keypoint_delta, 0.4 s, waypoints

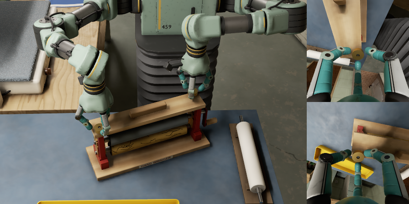R -155 945 905, 0 100 0, 100 0 3, 36, tips 0 -27 146, 22 13 146, -22 13 146. L 135 945 1070, 0 100 0, -75 0 67, 41, tips 0 28 147, 24 -14 146, -25 -14 147. Base. Camera 1148, 0 68 73, 100 -1 0

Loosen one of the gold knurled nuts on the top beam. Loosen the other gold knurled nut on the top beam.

R500507501500501500500500500t500503500i498499501m501499501 L499508501504500496497500502t500496500i497502500m504502500 B500500500
